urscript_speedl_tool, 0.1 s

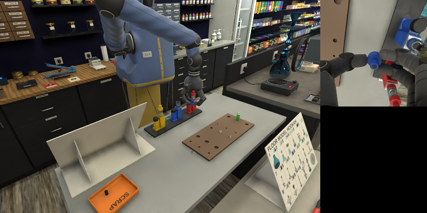R 168 504 939, -1 100 1, -77 -1 64, 17, tips 0 -22 159, 15 19 160, -15 17 160. Base. Camera 640, -3 48 88, 100 5 0

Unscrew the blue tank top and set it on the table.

speedl(in_tool([-0.035, -0.062, 0.077, -0.05, -0.01, 1.83]), a=5)
rq_move(252)
set_thumb([0.000, 0.000, 0.000])
set_index([0.000, 0.000, 0.000])
set_middle([0.000, 0.000, 0.000])
set_base([0.000, 0.000, 0.00])
